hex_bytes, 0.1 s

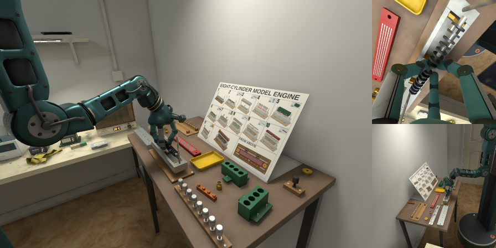R -108 309 586, -2 100 2, -86 0 -51, 16, tips 0 -18 153, 12 7 153, -14 8 151. Base. Camera 395, -3 37 93, 100 7 0

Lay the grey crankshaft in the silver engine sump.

80380083B800800800FFB8008008008008008007F4803803800800800
